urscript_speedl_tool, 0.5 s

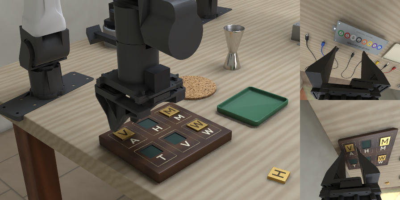R -53 345 592, 0 100 0, 75 0 66, 37. L 417 262 1049, -1 100 -1, 58 1 82, 75. Camera 390, -2 47 88, 100 3 0

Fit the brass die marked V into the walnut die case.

speedl(in_tool([0.001, -0.003, 0.011, 0.00, 0.01, -0.01]), a=5) # right
rq_move(129) # right
speedl(in_tool([0.000, 0.000, 0.000, 0.00, 0.00, 0.00]), a=5) # left
rq_move(0) # left
